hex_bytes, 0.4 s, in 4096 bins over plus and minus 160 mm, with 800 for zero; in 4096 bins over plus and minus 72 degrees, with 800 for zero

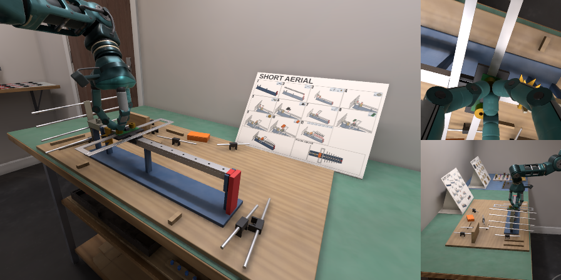R -226 173 502, 0 100 1, -70 -1 72, 4, tips 0 -11 152, 10 6 152, -8 4 152. Base. Camera 315, 2 38 93, 100 -5 0

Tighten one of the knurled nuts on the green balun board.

8007FB6EB800800800C6A8007A67FA86083B7FA76885F7FF800800800
